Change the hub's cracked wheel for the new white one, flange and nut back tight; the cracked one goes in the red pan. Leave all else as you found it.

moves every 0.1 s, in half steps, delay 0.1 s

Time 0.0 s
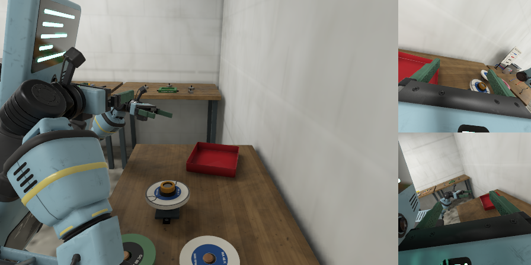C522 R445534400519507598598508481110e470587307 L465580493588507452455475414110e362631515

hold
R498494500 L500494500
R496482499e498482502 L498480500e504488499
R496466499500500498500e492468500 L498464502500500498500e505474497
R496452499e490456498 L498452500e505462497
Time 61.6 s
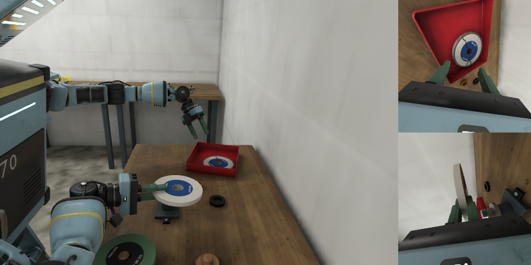C522 R475609410593507535493600498013e444599316 L505613520545582465565443450066e405565520

R460514563505502489500e480528576
R461516560504502491500e476524570
R471514546503502493500e478518556
R479510533e486512538
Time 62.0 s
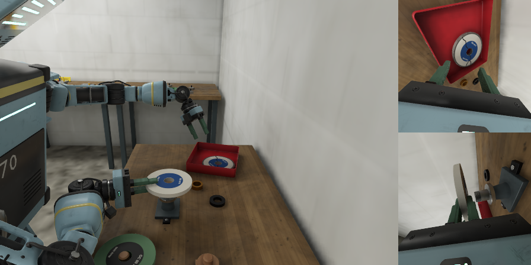C522 R467613423594500533499600501013e439604331 L505613520545582465565443450066e405565520

R489504515
R497502503501500498500
hold
R500498500
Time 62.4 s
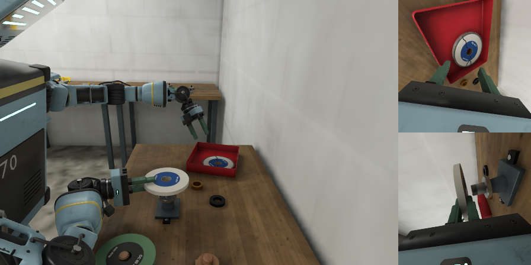C522 R466613425594500533500600502013e439605333 L505613520545582465565443450066e405565520

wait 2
R503508499
R506516496
R506520496
R503520499
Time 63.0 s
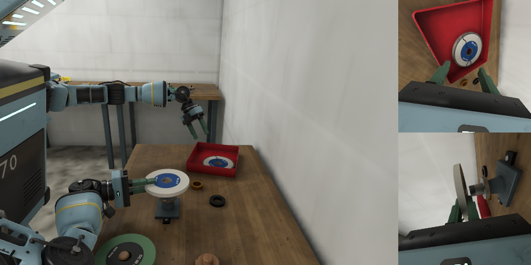C522 R467616424594500533500600502013e438606332 L505613520545582465565443450066e405565520

R500520500
R498520499
R498518499
R500516500
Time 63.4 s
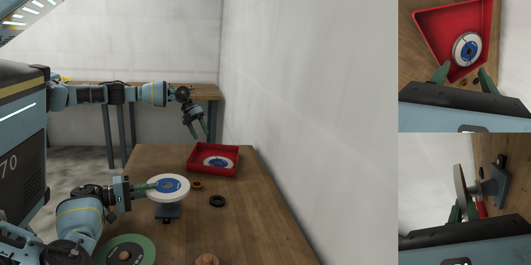C522 R467620424594500533500600502013e436607332 L505613520545582465565443450066e405565520

R500516500
R500518500
R500518500e496502505
R498514499e498500506
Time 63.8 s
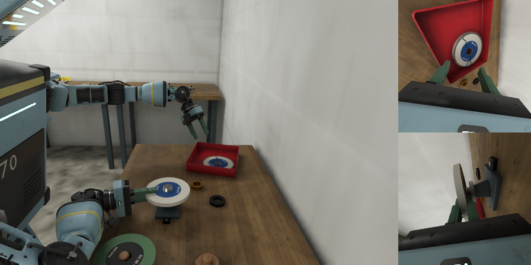C522 R467625424594500533500600502013e435609333 L505613520545582465565443450066e405565520

R500506500
hold
hold
R498500499500500500521 L503502488504504502500
